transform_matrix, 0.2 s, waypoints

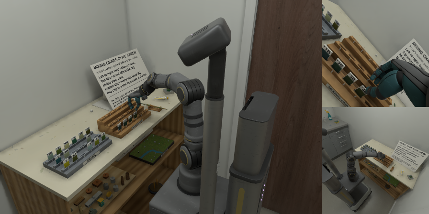R 488 -171 896, 14 0 -99, 99 4 14, 16, tips 13 25 105, 18 54 105, 3 54 105. Base. Camera -280 794 1535, 47 -75 -46, -86 -51 -3
matrix: -0.037 0.990 0.139 0.488 0.999 0.038 -0.004 -0.171 -0.009 0.139 -0.990 0.896; gripper: 0.016; thumb: 0.013 0.025 0.105; index: 0.018 0.054 0.105; middle: 0.003 0.054 0.105
base: 0.000 0.000 0.000

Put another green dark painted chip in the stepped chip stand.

matrix: -0.035 0.990 0.137 0.489 0.999 0.036 -0.004 -0.129 -0.009 0.137 -0.991 0.935; index: 0.018 0.053 0.105; middle: 0.003 0.053 0.105
